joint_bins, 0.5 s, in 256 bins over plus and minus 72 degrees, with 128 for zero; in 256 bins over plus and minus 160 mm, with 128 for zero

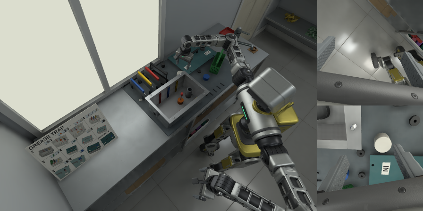R joints 101 96 -94 103 91 -97 -43, 327 -501 205, 0 1 -100, 77 -64 -1, 74. L joints -14 112 20 124 110 -64 14, 382 291 262, 24 -19 -95, -43 -90 7, 110. Torso joints 469. Base. Camera 596 416 1219, -6 -51 -86, -100 9 1

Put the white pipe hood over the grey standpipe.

122 127 99 110 125 164 111 173 128 128 127 128 127 129 128 255 131 128 128 128
